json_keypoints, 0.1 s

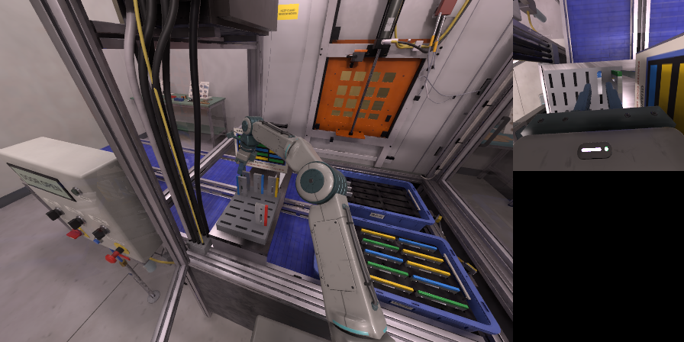R 609 420 1163, 0 27 -96, 100 -3 0, 27. Base. Head 16 35. Camera 8 175 1615, 78 22 -58, 28 -96 0
{"arm": {"points": [608.1, 388.1, 1278.4, 585.2, 421.1, 1162.9, 632.2, 419.8, 1162.8]}, "base": [0.0, 0.0, 0.000], "head": [0.280, 0.619]}

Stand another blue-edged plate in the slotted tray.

{"arm": {"points": [610.0, 406.1, 1263.9, 587.6, 440.5, 1148.7, 634.6, 438.1, 1148.5]}, "base": [-0.1, -0.1, 0.000], "head": [0.279, 0.619]}
